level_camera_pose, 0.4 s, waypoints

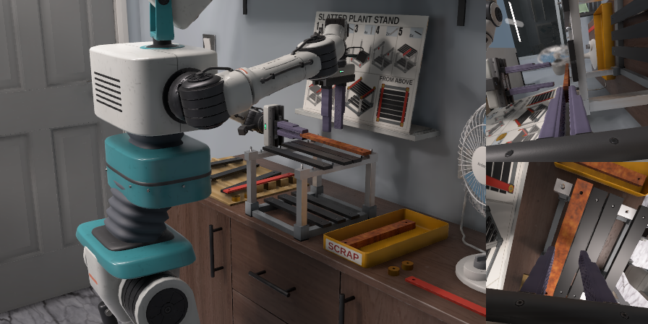R 240 392 1729, -1 100 -1, -71 -1 -71, 42. L 168 442 1849, 57 0 -82, 0 100 0, 8. Base. Camera 642, -1 27 96, 100 2 0
R560598682499600499429499429042 L542611712557500418500600500008 B500500500

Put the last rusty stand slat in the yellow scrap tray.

R558598689500600500418500443042 L542611712557500418500600500000
